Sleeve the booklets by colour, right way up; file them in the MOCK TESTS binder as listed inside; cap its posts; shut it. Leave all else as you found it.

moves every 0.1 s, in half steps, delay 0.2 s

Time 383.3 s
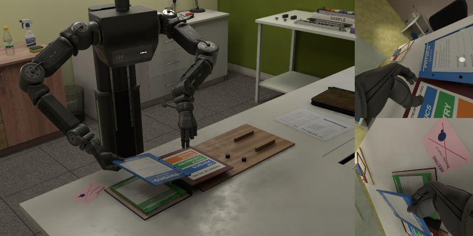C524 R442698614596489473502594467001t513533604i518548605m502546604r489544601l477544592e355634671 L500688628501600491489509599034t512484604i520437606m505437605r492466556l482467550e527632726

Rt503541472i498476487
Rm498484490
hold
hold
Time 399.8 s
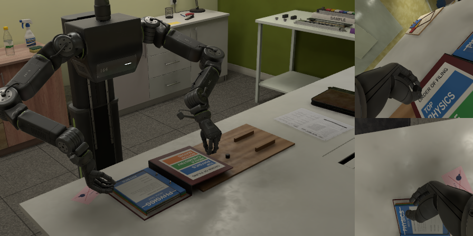C524 R440698573592538487463593505018t512524605i518554605m504555605r489555602l477557592e349640619 L521698629500600500445500584010t512474604i520452605m505450605r491464547l482465543e531637722

L390498434500512500500e442512418
L390500434500512500500e435510419
L399508439500510500500e433512428
L414520449498508499500e433514439
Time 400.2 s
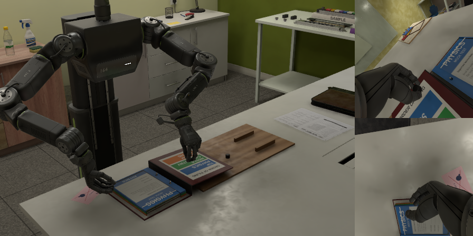C524 R440698573592538487463593505018t512524605i518554605m504555605r489555602l477557592e349640619 L502697617500600500451500587010t512474604i520452605m505450605r491464547l482465543e523639707

L444540467497506500500
L469554484
L489544498
L497522503
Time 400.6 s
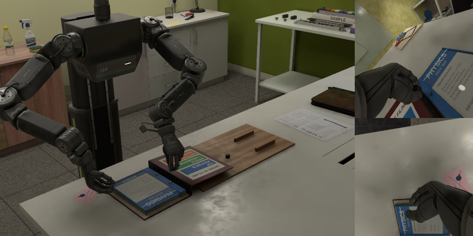C524 R439698573592538487463593505018t512524605i518554605m504555605r489555602l477557592e349640619 L488702608500600500455500589010t512474604i520452605m505450605r491464547l482465543e511641696

hold
hold
hold
L500508503
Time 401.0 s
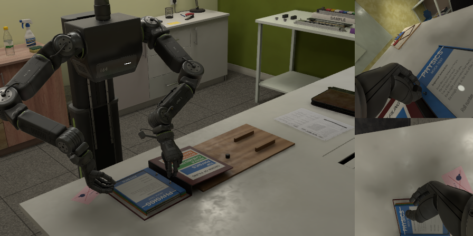C524 R440698573592538487463593505018t512524605i518554605m504555605r489555602l477557592e349640619 L487707608500600500455500589010t512474604i520452605m505450605r491464547l482465543e509644696

L497516503
L496524505
L496524505
L499520504
L500516503
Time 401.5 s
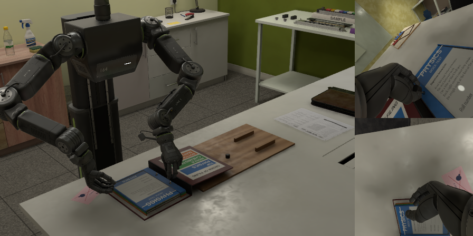C524 R440698573592538487463593505018t512524605i518554605m504555605r489555602l477557592e349640619 L487709608500600500455500589010t512474604i520452605m505450605r491464547l482465543e507646696

L500512503
L500510503
L500508503
hold
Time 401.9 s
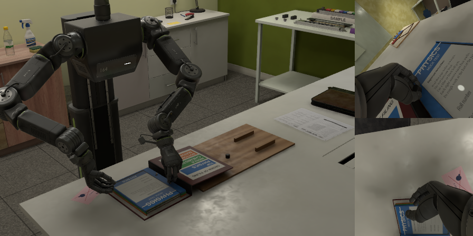C524 R439698573592538487463593505018t512524605i518554605m504555605r489555602l477557592e349640619 L487713608500600500455500589010t512474604i520452605m505450605r491464547l482465543e506647696

hold
hold
L502500504
L500496503t501488496m500503499
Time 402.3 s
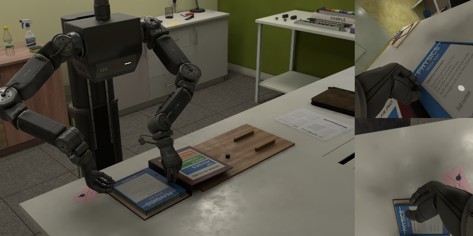C524 R439698573592538487463593505018t512524605i518554605m504555605r489555602l477557592e349640619 L487713608500600499455500589010t512474604i520452605m505451604r491464547l482465543e506647696

L500492503
L500490503
L502492501
L504494501
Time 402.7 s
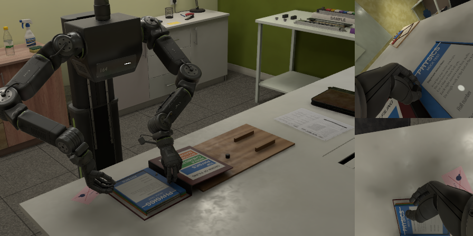C524 R440698573592538487463593505018t512524605i518554605m504555605r489555602l477557592e349640619 L487713608500600500455500589010t512474604i520452605m505450604r491464547l482465543e506647696

L504500501
L502506501
L500510503
L500510503
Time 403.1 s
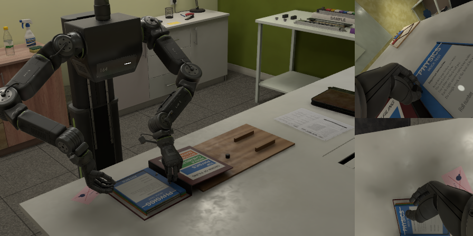C524 R440698573592538487463593505018t512524605i518554605m504555605r489555602l477557592e349640619 L487712608500600500455500589010t511474604i520452605m505450605r491464547l482465543e506647696

hold
hold
hold
L500500503
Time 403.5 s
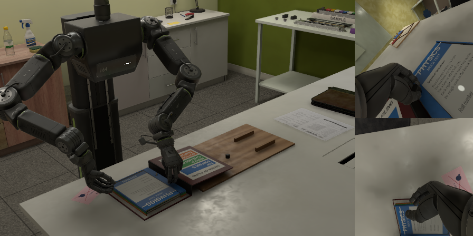C524 R439698573592538487463593505018t512524605i518554605m504555605r489555602l477557592e349640619 L487713607500600499455500589010t511473604i520452605m505450605r491464547l482465543e506647696

L500496503
L500492503
L500490503e504490495
L498490509
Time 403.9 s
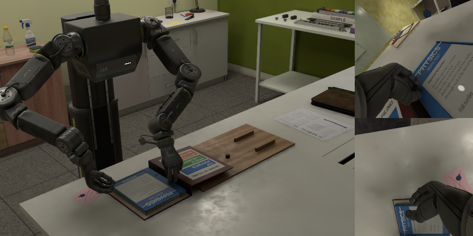C524 R440698573592538487463593505018t512524605i518554605m504555605r489555602l477557592e349640619 L487713607500600500455500589010t511473604i520452605m505450605r491464547l482465543e506647696

L495494512
L496500510
L499506507
L499510504
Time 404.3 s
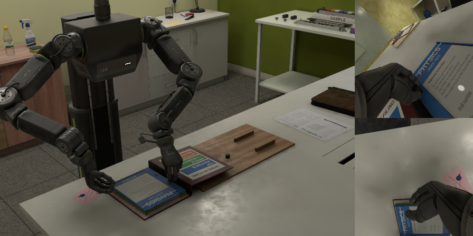C524 R440698573592538487463593505018t512524605i518554605m504555605r489555602l477557592e349640619 L487712608500600500455500589010t511473604i520452605m505450605r491464547l482465543e507646696

L500510503t503489497i498508497
hold
L500506503
hold
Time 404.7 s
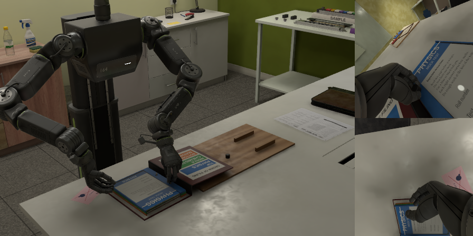C524 R439698573592538487463593505018t512524605i518554605m504555605r489555602l477557592e349640619 L487713609500600500455500589010t511473604i520452605m505450604r491464547l482465543e507647696

hold
hold
L500500503
L500496503
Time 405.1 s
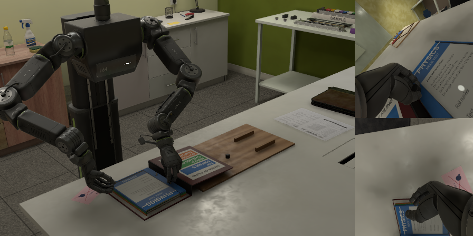C524 R439698573592538487463593505018t512524605i518554605m504555605r489555602l477557592e349640619 L487713608500600499455500589010t512474604i520452605m505450604r491464547l482465543e506647696

L500492503
L500490503
L498490499
L498494493
